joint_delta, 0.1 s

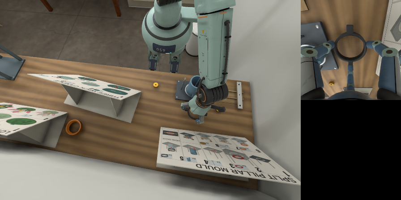R joints -23 37 98 -4 38 63, 465 204 47, 0 0 -100, 80 -60 0, 85, tips 0 -53 147, 44 24 147, -43 23 147. Torso joints 281. Base. Camera 673 51 731, -32 -11 -94, -16 99 -6

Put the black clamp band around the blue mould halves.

R500469490504541578485t500508499i486493498m514493498 B500500500
